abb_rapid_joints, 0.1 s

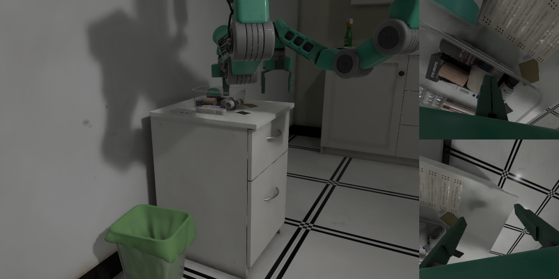R joints -29 13 33 66 121 146 150, 476 26 710, 0 0 -100, 0 -100 0, 104. L joints 1 -17 62 63 127 140 109, 464 243 688, 0 -2 -100, -27 -96 2, 0. Torso joints 105. Base. Camera -1016 415 962, 95 -6 -29, -7 -100 -2
T_ROB_R: MoveAbsJ [-28.9,13.0,33.4,65.5,121.1,146.4,150.0], vmax, fine, tool0;
T_ROB_R: g_MoveTo 104.0;
T_ROB_L: MoveAbsJ [1.3,-16.6,62.3,62.7,127.3,139.7,109.5], vmax, fine, tool0;
T_ROB_L: g_MoveTo 0.0;
Set_torso [105.4];
Set_base [0.0,0.0,0.0];

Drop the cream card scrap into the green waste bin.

T_ROB_R: MoveAbsJ [-28.9,13.0,33.5,65.5,121.1,146.4,150.0], vmax, fine, tool0;
T_ROB_L: MoveAbsJ [-2.5,-21.1,64.3,66.6,120.2,137.7,110.5], vmax, fine, tool0;
T_ROB_L: g_MoveTo 14.0;
